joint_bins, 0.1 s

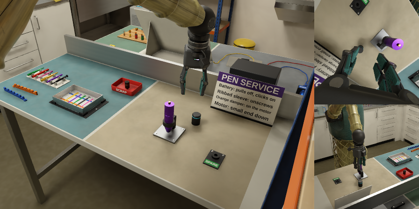R joints 129 -4 -16 69 17 -64 136, 921 -300 170, -2 2 -100, -47 88 2, 52. Torso joints 604. Base. Camera 192 -623 632, 69 45 -56, 55 -84 1

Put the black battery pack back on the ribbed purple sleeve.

121 129 128 123 128 130 128 119 128 128 128 128
